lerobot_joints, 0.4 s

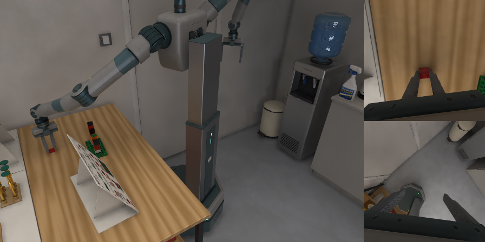R joints 35 145 -119 141 66 -18 73, -42 -537 326, 0 0 -100, -95 -31 0, 128. L joints 35 50 -43 45 -114 68 -31, 549 653 19, 0 0 -100, -30 -95 0, 30. Torso joints 931. Base. Camera -821 1315 1030, 46 -71 -53, -84 -55 0
{"right_j1.pos": 35.3, "right_j2.pos": 144.8, "right_j3.pos": -118.8, "right_j4.pos": 141.4, "right_j5.pos": 66.1, "right_j6.pos": -17.5, "right_j7.pos": 72.8, "right_grip.pos": 100, "left_j1.pos": 35.0, "left_j2.pos": 49.7, "left_j3.pos": -43.5, "left_j4.pos": 45.5, "left_j5.pos": -113.6, "left_j6.pos": 67.7, "left_j7.pos": -31.1, "left_grip.pos": 24, "t1.pos": 931.1, "forward.pos": 0.0, "left.pos": 0.0, "turn_left.pos": 0.0}

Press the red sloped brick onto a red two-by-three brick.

{"right_j1.pos": 35.3, "right_j2.pos": 144.8, "right_j3.pos": -118.9, "right_j4.pos": 141.4, "right_j5.pos": 66.1, "right_j6.pos": -17.4, "right_j7.pos": 72.7, "right_grip.pos": 100, "left_j1.pos": 31.3, "left_j2.pos": 57.0, "left_j3.pos": -43.1, "left_j4.pos": 63.1, "left_j5.pos": -112.8, "left_j6.pos": 72.1, "left_j7.pos": -21.3, "left_grip.pos": 16, "t1.pos": 931.1, "forward.pos": -0.1, "left.pos": 0.1, "turn_left.pos": 0.0}
